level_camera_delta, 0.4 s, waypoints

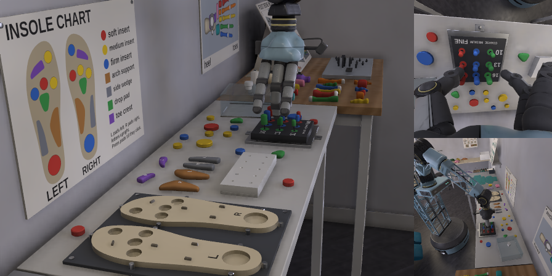R 167 330 1196, -3 100 -9, -31 -9 -95, 81, tips 0 -54 175, 30 122 159, 0 50 178, -30 124 157. Base. Camera 1210, -1 32 95, 100 3 0

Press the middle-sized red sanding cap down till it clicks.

R497487487495500501497t500502501i500503497m500500500r500500500 B500500500
